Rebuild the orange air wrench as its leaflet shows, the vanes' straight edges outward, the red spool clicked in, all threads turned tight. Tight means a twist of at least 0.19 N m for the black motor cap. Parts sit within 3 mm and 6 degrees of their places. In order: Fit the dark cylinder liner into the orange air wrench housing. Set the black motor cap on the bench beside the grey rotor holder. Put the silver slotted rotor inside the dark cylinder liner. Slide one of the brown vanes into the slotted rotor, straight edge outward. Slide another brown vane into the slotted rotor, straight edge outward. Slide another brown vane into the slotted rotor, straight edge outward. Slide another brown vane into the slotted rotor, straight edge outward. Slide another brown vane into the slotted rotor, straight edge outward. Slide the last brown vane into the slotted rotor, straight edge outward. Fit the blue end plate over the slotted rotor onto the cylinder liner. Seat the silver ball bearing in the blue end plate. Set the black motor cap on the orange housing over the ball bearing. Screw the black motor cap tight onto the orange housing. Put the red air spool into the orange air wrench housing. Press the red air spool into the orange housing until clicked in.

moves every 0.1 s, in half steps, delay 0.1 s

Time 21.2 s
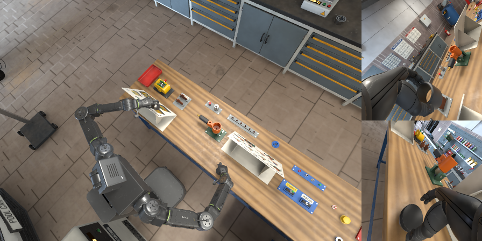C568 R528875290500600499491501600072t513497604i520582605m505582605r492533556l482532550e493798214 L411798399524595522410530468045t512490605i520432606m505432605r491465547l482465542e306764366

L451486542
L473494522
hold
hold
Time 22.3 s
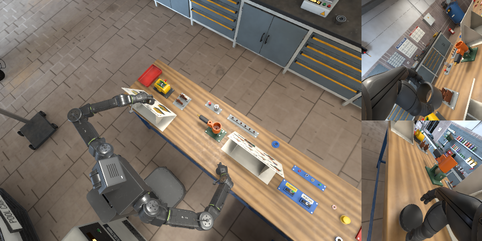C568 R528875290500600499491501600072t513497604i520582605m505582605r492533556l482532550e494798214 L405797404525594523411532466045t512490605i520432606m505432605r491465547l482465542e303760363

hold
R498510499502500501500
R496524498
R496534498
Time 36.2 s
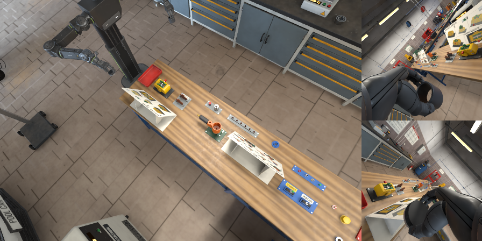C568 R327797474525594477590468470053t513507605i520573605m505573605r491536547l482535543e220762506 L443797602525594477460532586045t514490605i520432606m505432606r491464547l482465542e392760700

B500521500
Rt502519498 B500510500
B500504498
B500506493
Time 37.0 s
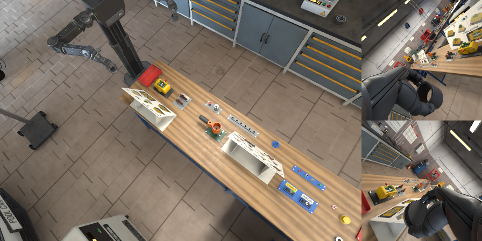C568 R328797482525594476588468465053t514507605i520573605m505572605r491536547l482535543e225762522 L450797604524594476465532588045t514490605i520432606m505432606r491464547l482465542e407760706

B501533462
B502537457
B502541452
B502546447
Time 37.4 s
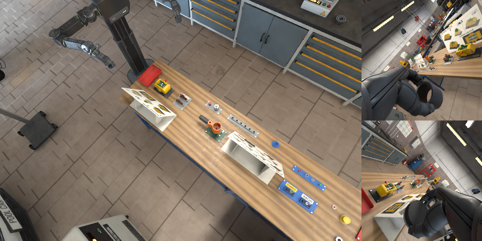C568 R321797489522594473583468455053t514507605i520573605m505572605r491536547l482535543e224762542 L457797596521594473476532592045t513490605i520432606m505432606r491464547l482465542e427760703

B502550442
Rt500519498 B503554438
B504558434
B504561430
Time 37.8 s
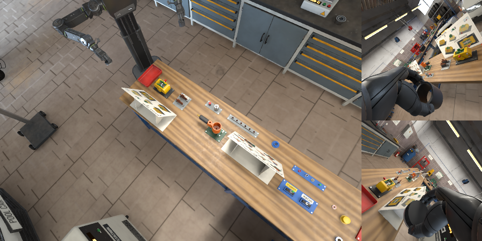C568 R313797502517594470574468441053t513507605i520573605m505573605r491536547l482535543e227762570 L465796584516594470492532594045t513490605i520432606m505432606r491464547l482465542e454760694

B504563427
B504566424
B505568421
B505570419
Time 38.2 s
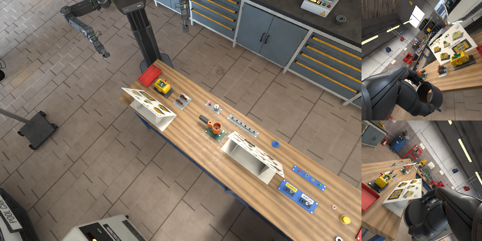C568 R307797519510594467560468427053t513507605i520573605m505573605r491536547l482535543e237762605 L473797566509594467513532594045t513490605i520432606m505432606r491464547l482465542e486760676

B506571418
Lt500481497 B506572417
B506572417
B505573416
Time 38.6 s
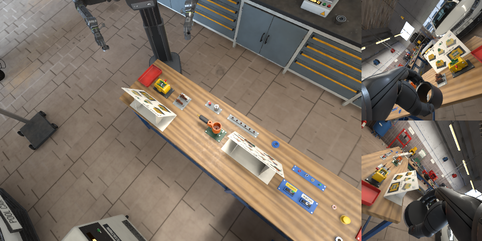C568 R304797539501594466541468415053t513507605i520573605m505573605r491536547l482535543e256762638 L476797546501594466534532588045t513490605i520432606m505432606r491464547l482465542e514760649

B505572417
B505572417
B505570419
B505569420
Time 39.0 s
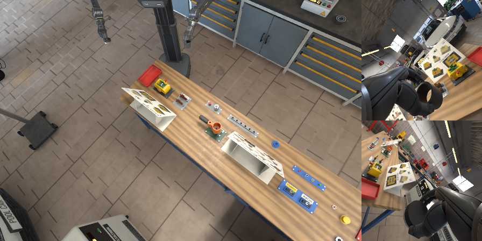C568 R306797560493594466520468407053t513507605i520573605m505573605r491536547l482535543e283762667 L475797525493594467554532578045t512490605i520432606m505432606r491464547l482465542e536760617

B505567423
B505565425
B504562428
B504559431
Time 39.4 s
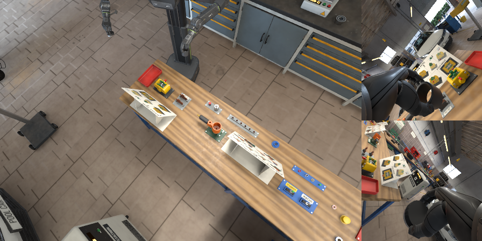C568 R312797576486594468499468405053t513507605i520573605m505573605r491536547l482535543e312762687 L469797506486594469570532564045t512490605i520432606m505432606r491464547l482465542e549760583

B503556436
B503553440
B502548444
B502544449
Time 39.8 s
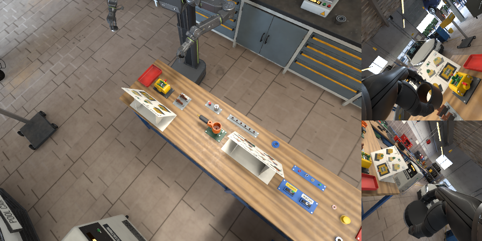C568 R318797588481594471484468407053t513507605i520573605m505573605r491536547l482535543e333762696 L463797494481594472579532553045t512490605i520432606m505432606r491464547l482465542e553760561

B502540454
B502535460
B501530465
B500525471
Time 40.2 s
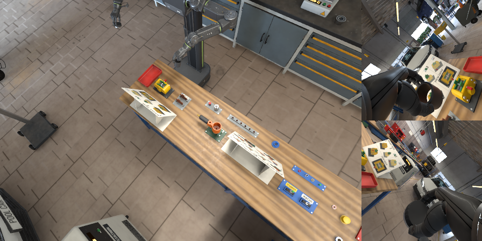C568 R325797596478594474473468409053t513507605i520573605m505573605r491536547l482535543e354762702 L456797485477594474585532542045t512490605i520432606m505432606r491464547l482465542e554760538

B500520477
B500514484
B500509490
hold
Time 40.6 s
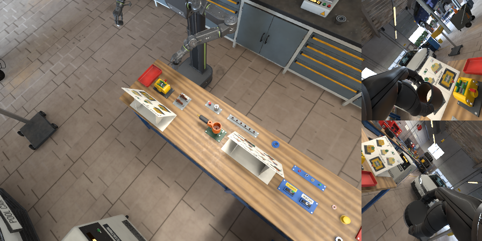C568 R328797601476594475467468411053t513507605i520573605m505573605r491536547l482535543e366762705 L453797481476594476587532537045t512490605i520432606m505432606r491464547l482465542e554760526

B500504499
B500509500
B500516500
B500522500
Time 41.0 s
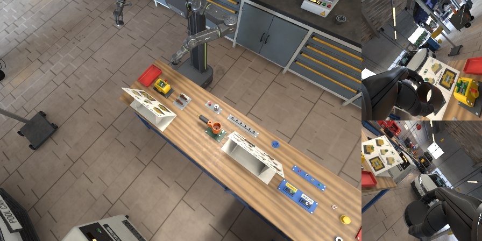C568 R329797600477594475467468411053t513507605i520573605m505573605r491536547l482535543e369762703 L453796480476594475588532536045t512490605i520432606m505432606r491464547l482465542e556760523

B500528500
B500534500
B500540500
B500546500
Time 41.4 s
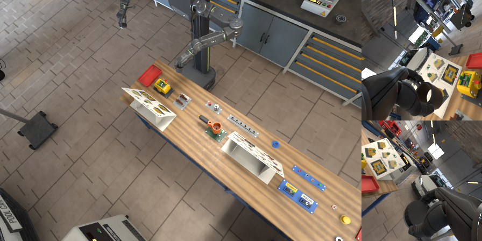C568 R340797590476594475467468411053t513507605i520573605m505573605r491536547l482535543e379762693 L464797470476594476588532536045t512490605i520432606m505432606r491464547l482465542e566760514

B500551499
B500555499
B500559500
B500563500
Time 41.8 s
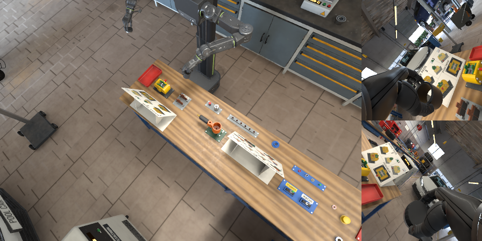C568 R356797574476594475467468411053t513507605i520573605m505573605r491536547l482535543e395762678 L480797454476594476588532536045t512490605i520432606m505432606r491464547l482465542e581760498

B500566500
Lm501509497 B500568499
B500570500
B500571500
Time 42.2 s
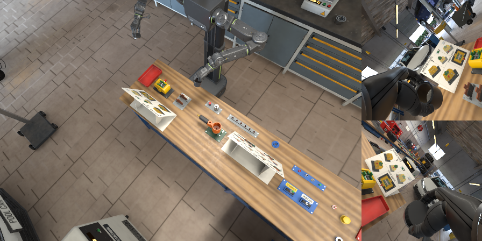C568 R373797558476594475466468411053t513507605i520573605m505573605r491536547l482535543e409762664 L497797437476594476588532536045t512490605i520432606m506432605r491464547l482465542e596760484

B500572500
B500572499
B500572499
B500570500
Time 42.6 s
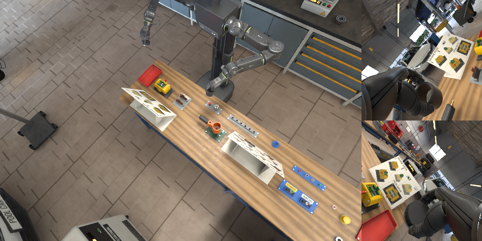C568 R397797534476594475466468411053t513507605i520573605m505573605r491536547l482535543e436762638 L521797414476594476588532536045t512490605i520432605m506432605r491464547l482465542e622760458

B500568500
B500565500
B500562499
B500559500
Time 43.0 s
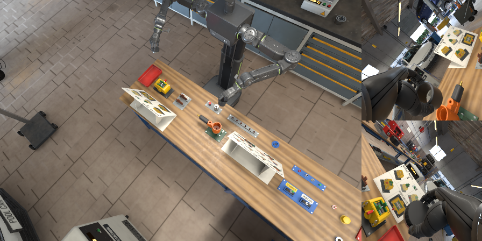C568 R417797515476594475466468411053t513507605i520573605m505573605r491536547l482535543e455762619 L540797395476594476588532536045t512490605i520432605m506432605r491464547l482465542e642760439

B500555500
B500550500
B500544499
B500539500
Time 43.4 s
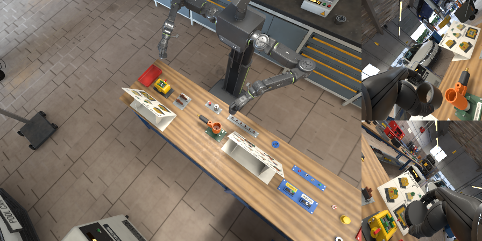C568 R432797500476594475466468411053t513507605i520573605m505573605r491536547l482535543e471762604 L556797380476594476588532536045t512490605i520432605m506432605r491464547l482465542e657760424

B500534500
B500528500
B500521500
Lt502480497 B500514500
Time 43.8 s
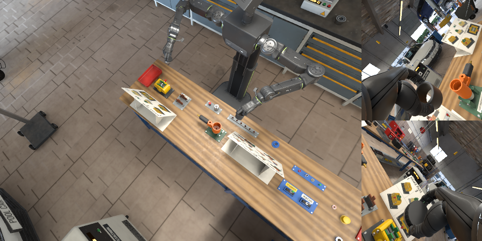C568 R440797492476594476466468411053t513507605i520573605m505573605r491536547l482535543e479762596 L564797371476594476588532536045t512490605i520432605m506432605r491464547l482465542e665760416

B500508500
hold
hold
hold
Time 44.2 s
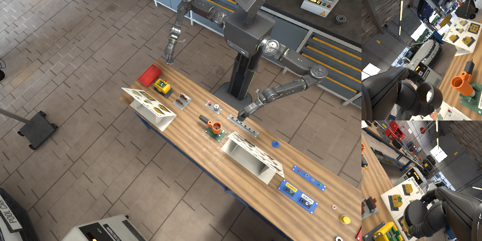C568 R441797491476594475466468411053t513507605i520573605m505573605r491536547l482535543e481762595 L565797370476594476588532536045t513490605i520432605m506432605r491464547l482465542e667760414

hold
hold
hold
B500502500
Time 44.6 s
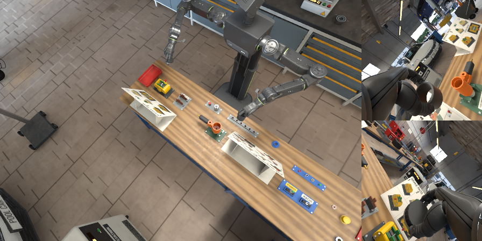C568 R441797491476594475466468411053t513507605i520573605m505573605r491536547l482535543e481762595 L565797370476594476588532536045t513490605i520432605m506432605r491464547l482465542e666760415

B502510501
B503520503
B505531505
B507541506
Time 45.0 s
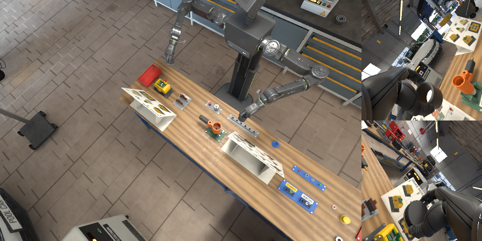C568 R444797488477594475467468411053t513507605i520573605m505573605r491536547l482535543e483762591 L568796368476594475588532536045t513490605i520432605m506432605r491464547l482465542e669760412

Ri498489500m501491499 B508550507
B509557509
B510562510
B510565510
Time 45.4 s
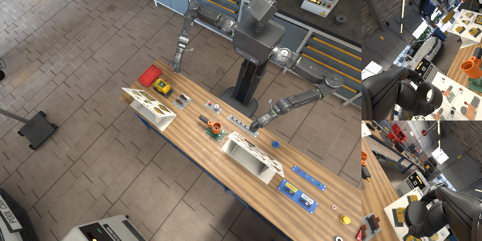C568 R460797462477594475469468410053t513507605i519573606m506573606r491536547l482535543e496762567 L588797346477594475587532539045t513490605i520432605m506432605r491464547l482465542e688760393

B510566509
B510566509
B510563509
B509558509
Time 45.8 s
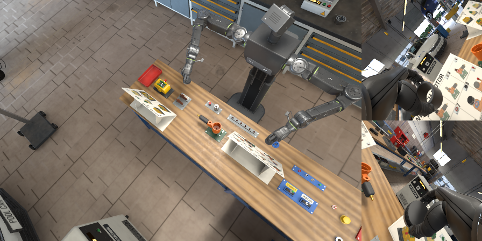C568 R479797437477594474471468410053t513507605i519573606m506573606r491536547l482535543e512762543 L609797324477594475585532541045t513490605i520432605m506432605r491464547l482465542e708760374

B508551508
B507544507
B506534505
B504523504
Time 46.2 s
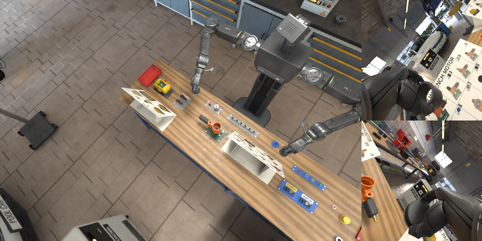C568 R491797421478594474473468409053t513507605i519573606m506573606r491536547l482535543e520762529 L623797310477594474585532543045t513490605i520432605m506432605r491464547l482465542e719760364

B502512502
hold
hold
hold
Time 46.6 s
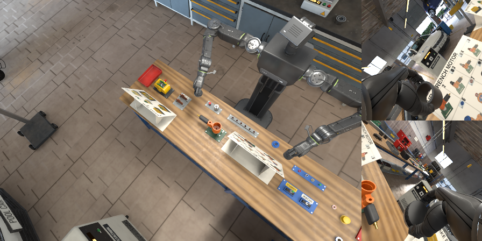C568 R493797417478594473474468409053t513507605i519573606m506573606r491536547l482535543e524762524 L626797307478594474585532543045t513490605i520432605m506432605r491464547l482465542e724760359

hold
hold
hold
hold
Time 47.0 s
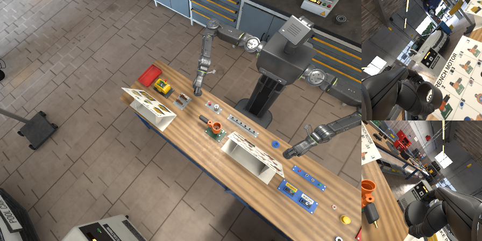C568 R493797417478594473474468409053t513507605i519573606m506573606r491536547l482535543e524762524 L626797307478594474585532543045t513490605i520432605m506432605r491464547l482465542e724760359

hold
hold
L480498516501500498500
L460500528502502497500
